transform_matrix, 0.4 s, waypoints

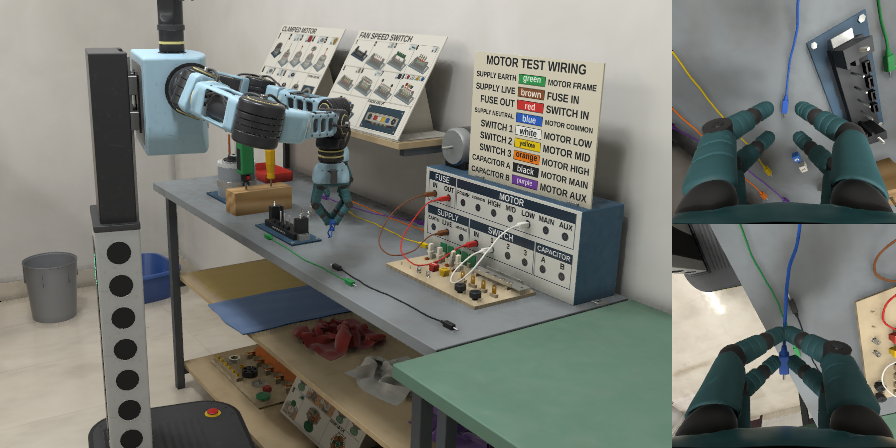R 365 -290 937, 0 0 -100, 99 -17 0, 0, tips 18 -4 129, 19 5 130, -19 11 131, -19 -11 131. L 478 27 920, 0 0 -100, -96 27 0, 20, tips 19 18 131, 19 -18 131, -19 -18 131, -19 18 131. Base. Camera -207 -2014 1437, 31 91 -27, 95 -32 1
right matrix: 0.167 0.986 0.004 0.365 0.986 -0.167 0.003 -0.290 0.003 0.003 -1.000 0.937; gripper: 0.000; thumb: 0.018 -0.004 0.129; index: 0.019 0.005 0.130; middle: -0.019 0.011 0.131; ring: -0.019 -0.011 0.131
left matrix: -0.271 -0.963 0.002 0.478 -0.963 0.271 0.001 0.027 -0.001 -0.002 -1.000 0.920; gripper: 0.020; thumb: 0.019 0.018 0.131; index: 0.019 -0.018 0.131; middle: -0.019 -0.018 0.131; ring: -0.019 0.018 0.131
base: 0.000 0.000 0.000

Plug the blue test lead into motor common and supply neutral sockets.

right thumb: 0.018 0.018 0.115; index: 0.019 -0.029 0.103; middle: -0.019 -0.027 0.104; ring: -0.019 0.027 0.104
left matrix: -0.350 -0.937 0.001 0.476 -0.937 0.350 0.000 0.030 0.000 -0.001 -1.000 0.813; gripper: 0.021; middle: -0.019 -0.019 0.132
